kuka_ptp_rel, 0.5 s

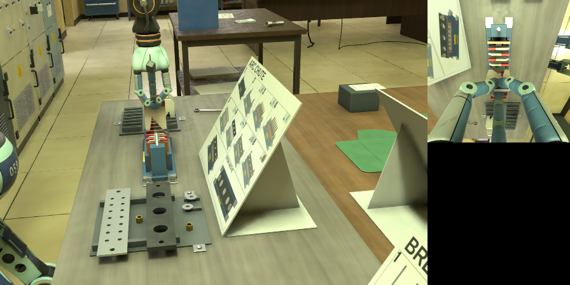R joints 5 19 108 1 46 -155, 451 -38 165, 0 0 -100, -87 50 0, 0, tips 0 -7 145, 5 2 145, -10 6 146. Torso joints 283. Base. Camera 448 -1238 530, 12 92 -37, 99 -14 -3

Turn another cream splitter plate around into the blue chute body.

PTP_REL {A1 1.40, A2 2.85, A3 1.69, A4 3.72, A5 -4.62, A6 -3.46}
GRIP(12.6)
